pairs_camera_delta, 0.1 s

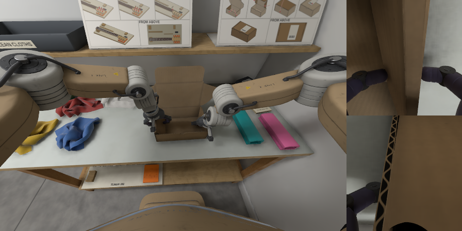R 148 46 624, -2 18 98, -100 4 -3, 4, tips 0 -13 131, 0 8 129. L -73 46 607, 11 45 89, -99 15 4, 37, tips 0 26 130, 0 -27 129. Base. Head -3 49. Camera 1313, 0 -66 -76

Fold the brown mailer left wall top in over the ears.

R: position x=+0 y=+0 z=+0 rotation rx=+0.2 ry=-0.1 rz=+0.1 grip=-4 thumb thumb_x=+0 thumb_y=+13 thumb_z=-8 index index_x=+0 index_y=-17 index_z=-12 | L: position x=-4 y=+5 z=+7 rotation rx=+3.4 ry=-2.6 rz=+1.6 grip=-6 thumb thumb_x=+0 thumb_y=-3 thumb_z=-1 index index_x=+0 index_y=+4 index_z=-1 | base forward=+0 left=+0 turn_left=+0.0
